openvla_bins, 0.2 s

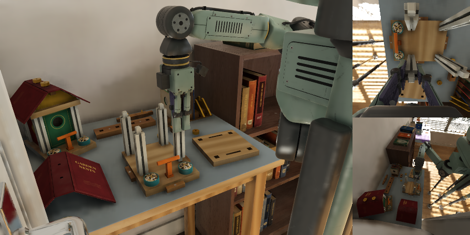R 5 11 687, 4 91 41, -46 -35 82, 23. Base. Camera 432, -4 -91 -41

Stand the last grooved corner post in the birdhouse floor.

128 132 130 129 129 128 1 128 128 128
